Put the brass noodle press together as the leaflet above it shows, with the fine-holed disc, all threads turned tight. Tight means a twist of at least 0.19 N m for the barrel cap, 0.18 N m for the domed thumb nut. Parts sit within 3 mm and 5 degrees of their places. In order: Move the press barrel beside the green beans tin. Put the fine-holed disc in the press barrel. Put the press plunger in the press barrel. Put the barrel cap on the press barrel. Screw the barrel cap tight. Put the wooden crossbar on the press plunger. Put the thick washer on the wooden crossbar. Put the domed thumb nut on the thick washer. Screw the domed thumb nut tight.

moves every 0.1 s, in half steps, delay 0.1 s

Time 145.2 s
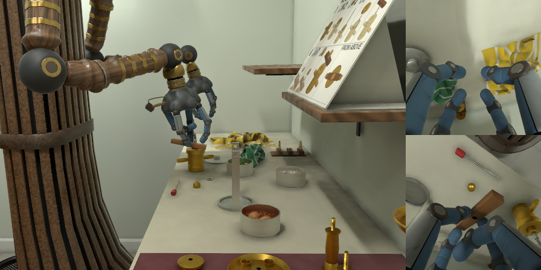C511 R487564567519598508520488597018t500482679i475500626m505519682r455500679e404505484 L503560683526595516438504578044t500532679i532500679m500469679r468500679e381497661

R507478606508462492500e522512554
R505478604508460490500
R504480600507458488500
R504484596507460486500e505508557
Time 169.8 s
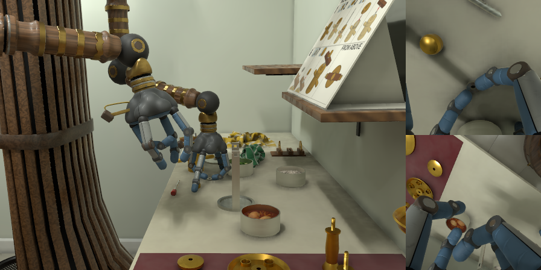C511 R476560477527595485530506595058t500468679i475500626m500545679r455500679e368471438 L504607579500600500408500538015t500517662i637500665m500483662r364500666e419508633

L498498501t500497499i492500505m500504498r508500505
L499492502t500497498i492500505m500505497r508500505
L502478506t500496498i492500505m500506497r508500505
L503464510t500495497i492500505m500507496r508500505
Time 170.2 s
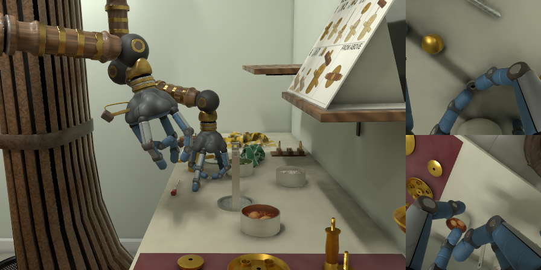C511 R476560477527595485530506595058t500468679i475500626m500545679r455500679e368471438 L504604580500600500408500538015t500517662i630500669m500483662r372500670e418508634

L505444517i492500505r508500505
L505426526i491500505r508500504
L501412535i492500504m501508495r506500503
L497408544
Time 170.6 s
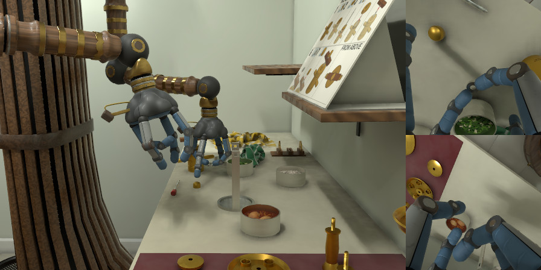C511 R476560477527595485530506595058t500468679i475500626m500545679r455500679e368471438 L505589584501600500408501539015t500517663i620500675m500483663r381500675e414508636

L487410553i496500502r504500502
L480414557501500502500
L470424566
L466438569
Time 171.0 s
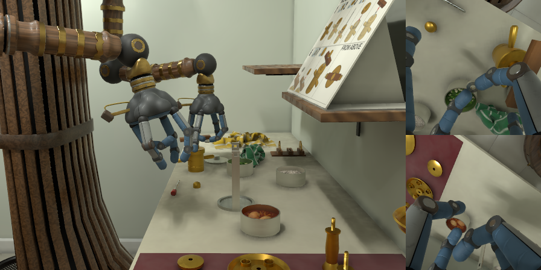C511 R476560477527595485530506595058t500468679i475500626m500545679r455500679e368471438 L501570596500600499408500539014t500517663i616500677m500483663r384500677e406507640

L466456567e460492529
L466474561
L473492548
L482502536
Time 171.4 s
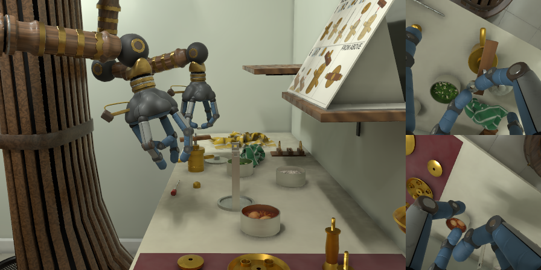C511 R476560477527595485530506595058t500468679i475500626m500545679r455500679e368471438 L494564609500600500408500538014t500517663i616500677m500483663r384500677e397505646

L489506521
L493506512
L497504505
hold
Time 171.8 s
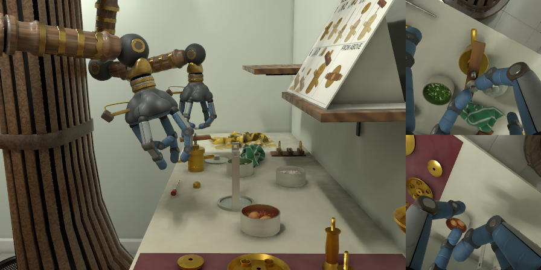C511 R476560477527595485530506595058t500468679i475500626m500545679r455500679e368471438 L493565612500600500408500538014t500517663i616500677m500483663r384500677e395505647

L499500502
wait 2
L494502502
L492506500
L491510498
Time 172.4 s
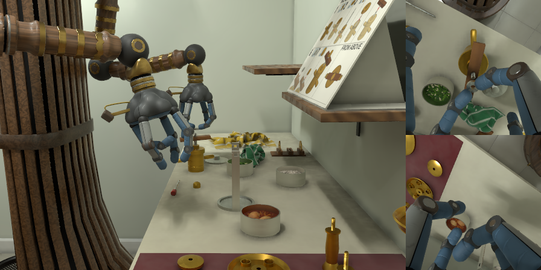C511 R476560477527595485530506595058t500468679i475500626m500545679r455500679e368471438 L492566612500600500408500538014t500517663i616500677m500483663r384500677e395504647

L491512498499500498500
L494510502
L497506503
hold
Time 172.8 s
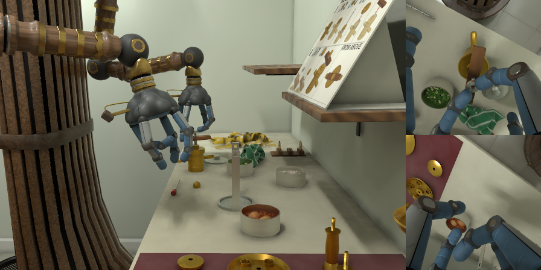C511 R476560477527595485530506595058t500468679i475500626m500545679r455500679e368471438 L491568611500600500408500538014t500517663i616500677m500483663r384500677e394504648

hold
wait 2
L498500501
L498502501
L499504502
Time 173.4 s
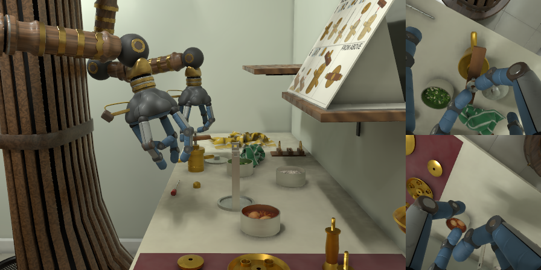C511 R476560477527595485530506595058t500468679i475500626m500545679r455500679e368471438 L491568611500600500408500538014t500517663i616500677m500483663r384500677e394504648

L499504502
L499506502
L499508502
L497508503
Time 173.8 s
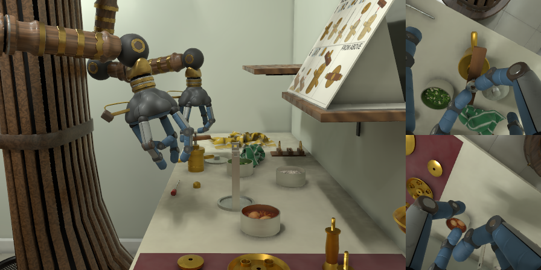C511 R476560477527595485530506595058t500468679i475500626m500545679r455500679e368471438 L491569611500600500408500538015t500517662i616500677m501482663r384500677e394504648

L497508503
L499504502
hold
hold
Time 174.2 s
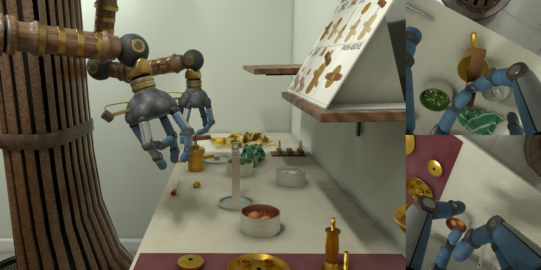C511 R476560477527595485530506595058t500468679i475500626m500545679r455500679e368471438 L491570611500600500408500538013t500515661i616500677m501483663r384500677e394504648

hold
Lt500498499i499500500m499509493
hold
L499498502
L499494502
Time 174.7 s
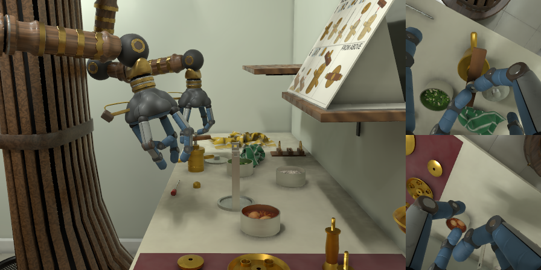C511 R476560477527595485530506595058t500468679i475500626m500545679r455500679e368471438 L491570611500600500408500538013t500516661i615500677m500483663r384500677e394504648

L499490502
L499488502
L499484502
L499482502
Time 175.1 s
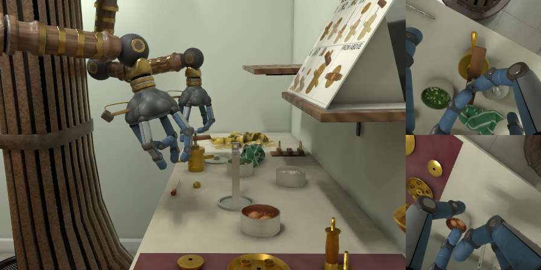C511 R476560477527595485530506595058t500468679i475500626m500545679r455500679e368471438 L491568611500600500408500538014t500516661i615500677m500483663r384500677e394504648

L499482502
L497484503
L498488501
L498492501
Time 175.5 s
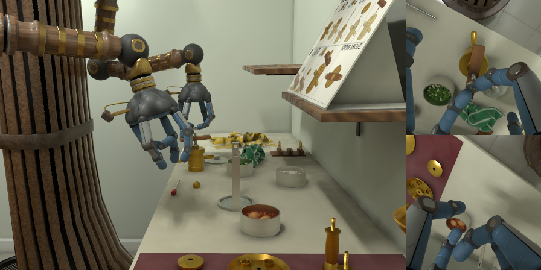C511 R476560477527595485530506595058t500468679i475500626m500545679r455500679e368471438 L491564611500600500408500538014t500516661i615500677m500483663r384500677e394504647

L499496502
hold
hold
L499504502
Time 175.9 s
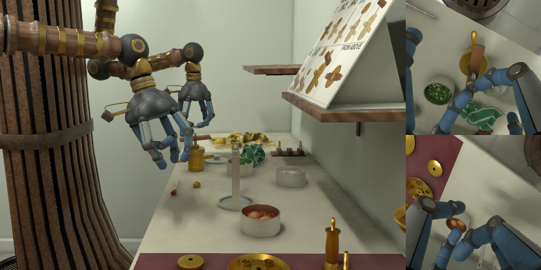C511 R476560477527595485530506595058t500468679i475500626m500545679r455500679e368471438 L491564611500600500408500538014t500516661i615500677m500483663r384500677e394504647

L499508502t500498499m499510492
L497512503
L497516503
L497516503
